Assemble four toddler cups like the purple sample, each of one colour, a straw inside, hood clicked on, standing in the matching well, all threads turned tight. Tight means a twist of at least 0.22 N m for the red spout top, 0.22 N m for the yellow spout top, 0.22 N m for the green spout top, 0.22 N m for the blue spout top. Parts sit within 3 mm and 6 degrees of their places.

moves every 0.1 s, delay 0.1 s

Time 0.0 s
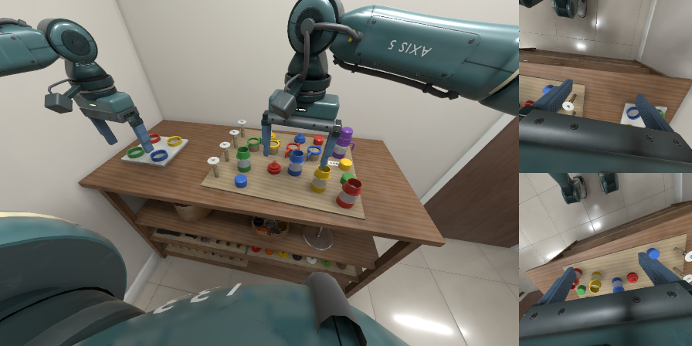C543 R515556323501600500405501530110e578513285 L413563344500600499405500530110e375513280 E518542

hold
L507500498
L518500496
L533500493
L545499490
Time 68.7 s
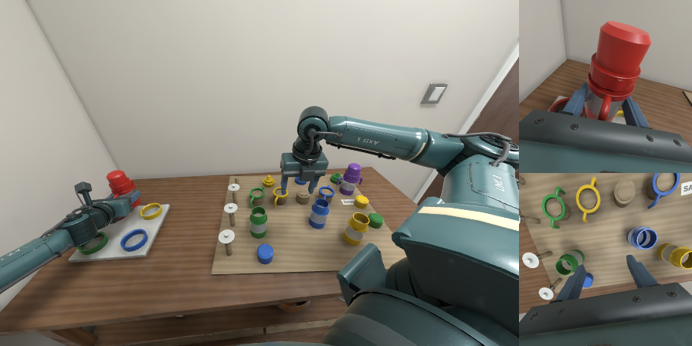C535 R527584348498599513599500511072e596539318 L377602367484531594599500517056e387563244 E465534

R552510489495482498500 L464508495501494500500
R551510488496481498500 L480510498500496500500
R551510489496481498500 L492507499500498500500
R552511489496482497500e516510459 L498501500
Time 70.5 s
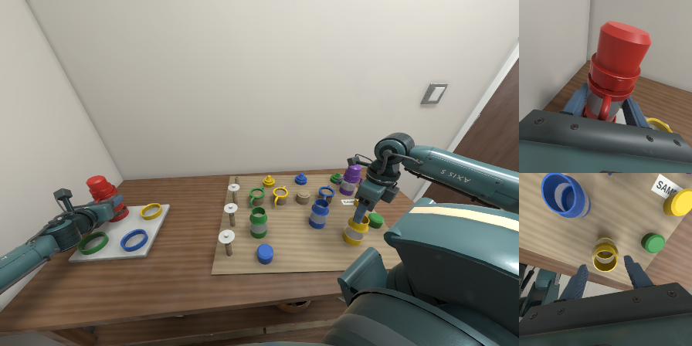C535 R573597338501600500578500562064e616546278 L363607365476530592597500525056e388566244 E465534

R500505500 L500504500
R500505500 L500505500
R500505500 L499504500
R500506500 L500503499
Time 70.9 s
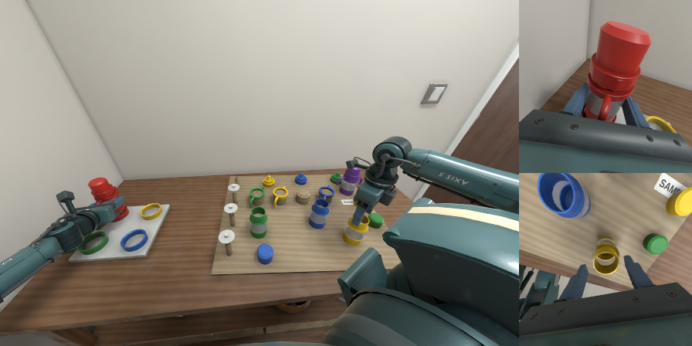C535 R573599338501600500578500562064e616546278 L364609366476530592597500525056e390568245 E465534

R500506499 L500503499
R500506500e499504501 L500503500
R500505500 L500503501
R500505500 L500504500
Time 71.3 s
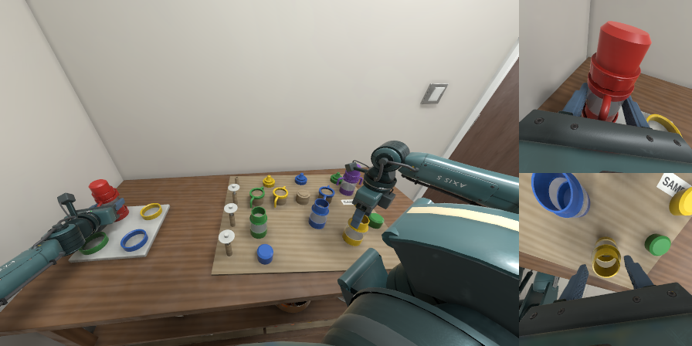C535 R573602338501600499578500562064e616547278 L363610365476530592597500525056e390570245 E465534

R500505500 L501505499
R500505500 L500505500
R500505500 L500504500
R500505500 L500504500
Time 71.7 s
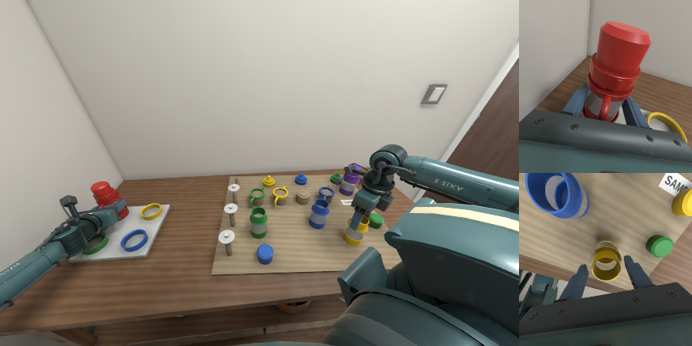C535 R573604338501600499578500562064e616547278 L364612365476530592597500525056e392571245 E465534

R500503500 L500505500
L500505500
hold
hold
